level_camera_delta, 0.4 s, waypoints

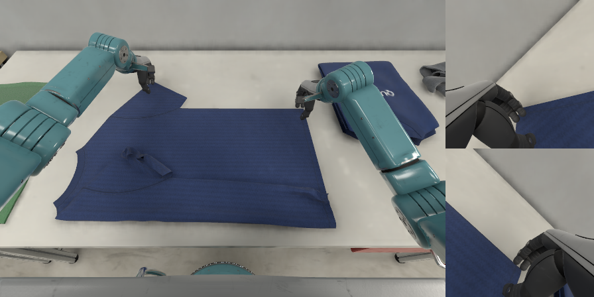R 246 493 459, 0 100 0, 1 0 100, 35, tips 15 23 124, 21 72 125, 4 72 125. L -251 494 571, 0 100 0, -1 0 -100, 31, tips 16 -25 123, 21 -70 125, 4 -72 125. Base. Head 0 57. Camera 1331, 0 84 54, 100 0 0

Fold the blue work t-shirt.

R499521506500500500501t500499500i499500500m500499500 L500521510500500500505t499503501i500499501m500499500
